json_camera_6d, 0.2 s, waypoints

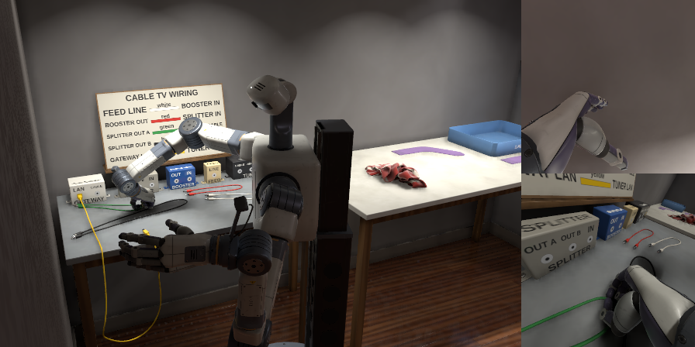R -495 144 2019, -26 77 59, 74 -23 63, 0, tips 18 37 104, 19 52 106, 7 44 72, -10 40 64, -21 39 58. L -228 118 992, -79 -23 57, 61 -19 77, 96, tips 15 12 123, 21 -106 124, 4 -106 125, -13 -107 122, -28 -104 102. Base. Camera 849, 0 -93 -36
{"right": {"position": [-0.495, 0.144, 2.019], "rotation": [-0.617, -0.600, 0.509, 0.744, -0.234, 0.626], "gripper": 0.000, "thumb": [0.018, 0.037, 0.104], "index": [0.019, 0.052, 0.106], "middle": [0.007, 0.044, 0.072], "ring": [-0.010, 0.040, 0.064], "little": [-0.021, 0.039, 0.058]}, "left": {"position": [-0.228, 0.118, 0.992], "rotation": [0.067, -0.954, -0.292, 0.611, -0.192, 0.768], "gripper": 0.096, "thumb": [0.015, 0.012, 0.123], "index": [0.021, -0.106, 0.124], "middle": [0.004, -0.106, 0.125], "ring": [-0.013, -0.107, 0.122], "little": [-0.028, -0.104, 0.102]}, "base": [0.000, 0.000, 0.000]}

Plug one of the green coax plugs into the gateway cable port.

{"right": {"position": [-0.495, 0.147, 2.020], "rotation": [-0.619, -0.598, 0.510, 0.743, -0.235, 0.626], "gripper": 0.000, "thumb": [0.018, 0.042, 0.103], "index": [0.020, 0.049, 0.104], "middle": [0.007, 0.044, 0.069], "ring": [-0.010, 0.040, 0.061], "little": [-0.020, 0.040, 0.055]}, "left": {"position": [-0.228, 0.117, 0.992], "rotation": [0.067, -0.954, -0.292, 0.611, -0.192, 0.768], "gripper": 0.096, "thumb": [0.015, 0.012, 0.123], "index": [0.021, -0.106, 0.124], "middle": [0.004, -0.106, 0.125], "ring": [-0.013, -0.107, 0.122], "little": [-0.028, -0.104, 0.102]}, "base": [0.000, 0.000, 0.000]}
